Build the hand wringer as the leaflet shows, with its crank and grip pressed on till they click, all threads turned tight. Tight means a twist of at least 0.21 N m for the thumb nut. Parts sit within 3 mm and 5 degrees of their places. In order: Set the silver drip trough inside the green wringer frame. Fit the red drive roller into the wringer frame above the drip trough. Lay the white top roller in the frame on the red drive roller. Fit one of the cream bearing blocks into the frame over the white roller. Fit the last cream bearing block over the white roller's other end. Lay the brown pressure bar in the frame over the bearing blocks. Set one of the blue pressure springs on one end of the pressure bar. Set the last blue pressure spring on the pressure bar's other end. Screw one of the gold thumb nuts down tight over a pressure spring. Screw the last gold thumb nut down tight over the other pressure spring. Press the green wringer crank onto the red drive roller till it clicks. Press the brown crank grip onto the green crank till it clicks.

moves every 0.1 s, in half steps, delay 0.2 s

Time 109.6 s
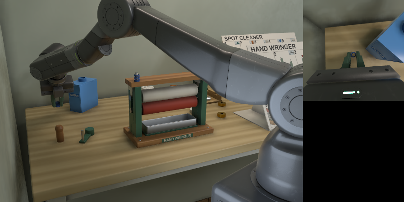C518 R409587521480587546592500539016e484501437

R587454449498510499500
R587454449499512497500
R588456447501512498500
R590456448500512500500
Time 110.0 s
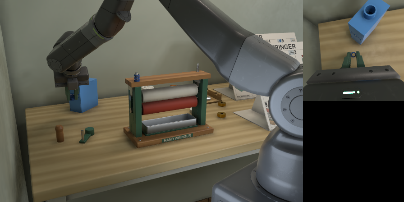C518 R429576509484587547595500531016e493477430

R589454450498512499500
R589454454498512499500
R591456458498512499500
R597458464498512499500
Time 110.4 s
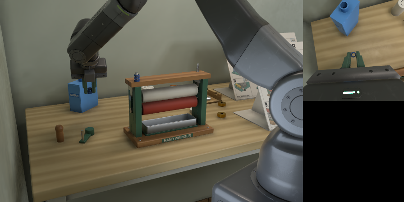C518 R448566498488587549597500523016e505460423

R599458472501512498500
R600458479501512498500
R601460484500512500500
R604462491498512499500
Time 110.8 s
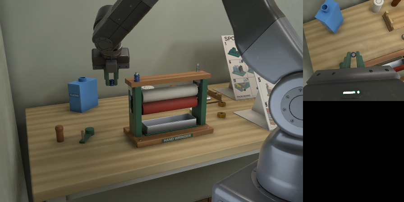C518 R468557491493587550599500514016e519447415

R604464500498512499500
R604464504501512498500
R604466507501510498500
R606466508500510500500
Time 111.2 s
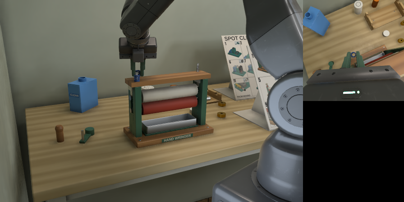C518 R490549490497587549600500506016e534438410

R605466510500512500500
R605466510501512498500
R602466510499512497500
R601468509498512499500
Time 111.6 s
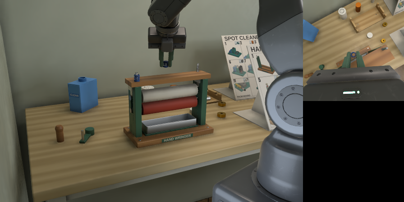C518 R513542492501587550600500498016e548432405

R587474509500510500500
R570484506501508498500
R542496503
R518506501
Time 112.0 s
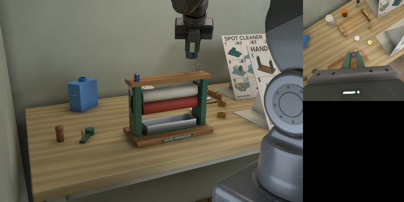C518 R533536494505587549600500490016e559430399

R504506500
hold
hold
hold
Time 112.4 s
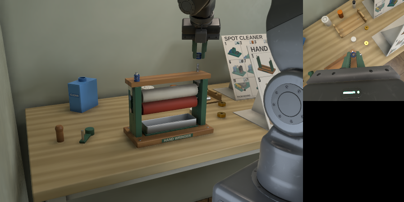C518 R537536494506587549599499489016e560429398

hold
R498500499
R497502498
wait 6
R501508498
R501518498
R501518498
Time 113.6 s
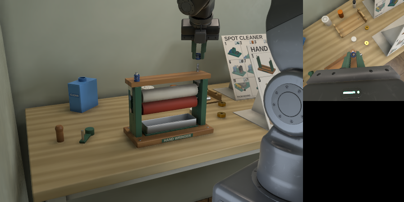C518 R537537494506587549599499489016e560429399

R501510498
R501506498
R500506500
R500504500
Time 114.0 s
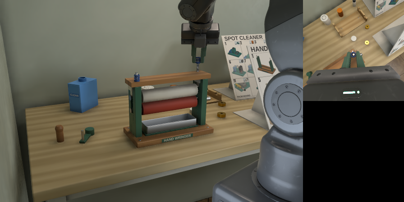C518 R537540494506587549599499489016e559430401

hold
hold
R501518498
R501534498
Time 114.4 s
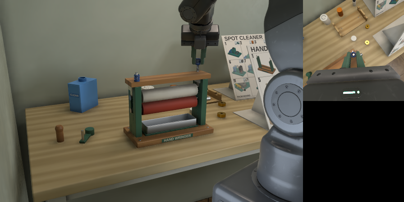C518 R537541494506587549599499489016e558430401

R500528500
R498512499
R499504497
hold
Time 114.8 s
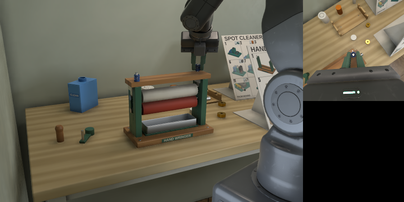C518 R537546494506587549599499489016e556431405

hold
hold
R501498498500500500514
hold
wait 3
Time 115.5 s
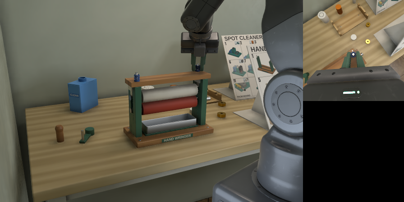C518 R537547494506587549599499489024e556431405

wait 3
R503472490499502502524
R510446487496504502500
R533438507491510504500
R555450536485516505500
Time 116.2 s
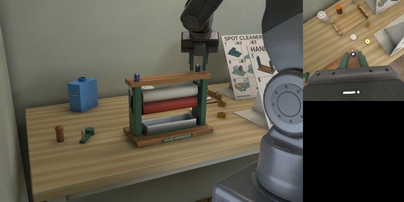C518 R537545494506587549599499488030e557431403

R571472557482518508500
R576496564480520507500
R568532558478522506500
R557566545477524508500
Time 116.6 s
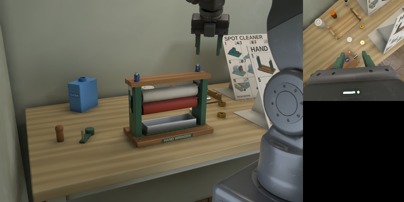C518 R548534500506592539598502479054e561430402

R542590531479524509500
R528600519480522507500
R519604511480522507500
R515606506482520508500
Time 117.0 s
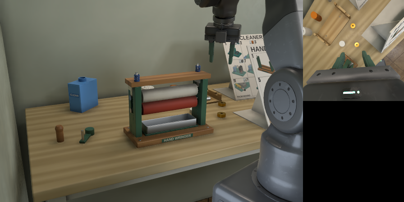C518 R560547510506597522592503462054e560436422

R511606504483518506500
R510602503485518505500
R508586502488514505500
R506566501491510504500
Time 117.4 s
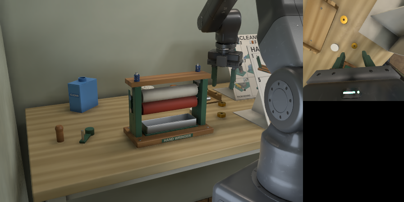C518 R564570512503600507585501448054e559447442

R501542498
R499522497
R499508497
hold
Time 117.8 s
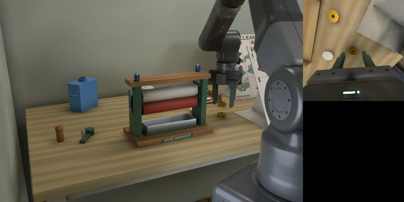C518 R565586513500600499581500441054e558456454

hold
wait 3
R500496496
hold
hold
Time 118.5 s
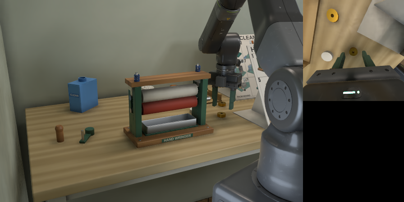C518 R565587513500600500581500441054e558457455

hold
R498518496
R497536494
R495542493
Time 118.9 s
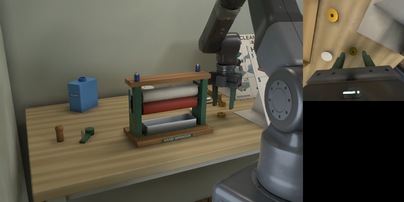C518 R565587513500600500581500441054e558456454

R497534494500500500460
R499520495500500500460
R499508497502500501460
hold
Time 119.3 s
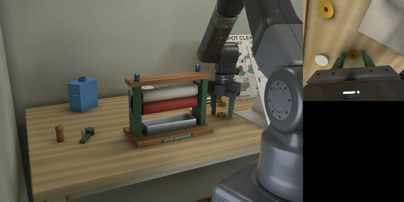C518 R564596512500600499581500441054e557461459

R499500497500500500460
R499498497500500500470
hold
hold
